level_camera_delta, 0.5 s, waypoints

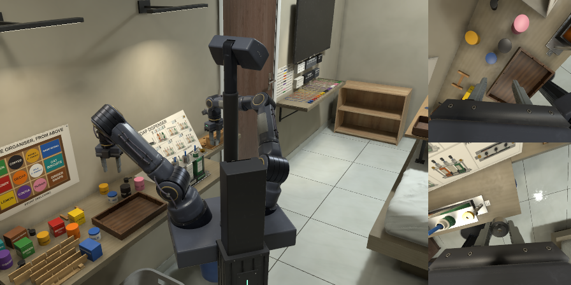R -13 804 1793, 0 100 -1, 72 0 69, 37. L -485 788 1467, 1 100 -1, 99 -1 -14, 55. Base. Camera 982, -1 41 91, 100 2 0

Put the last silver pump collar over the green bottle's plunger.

R457463464500391501490 L500500500 B500500500
